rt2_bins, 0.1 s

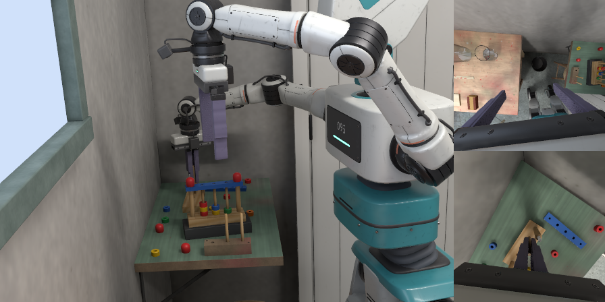R 418 -659 73, 0 -1 -100, -98 -18 0, 7. L 473 122 415, 0 0 -100, 0 -100 0, 128. Base. Camera 674 1291 750, -18 -94 -28, -98 21 -6

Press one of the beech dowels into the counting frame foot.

0 128 128 125 128 128 128 255 128 128 128 128 128 128 0 128 128 128
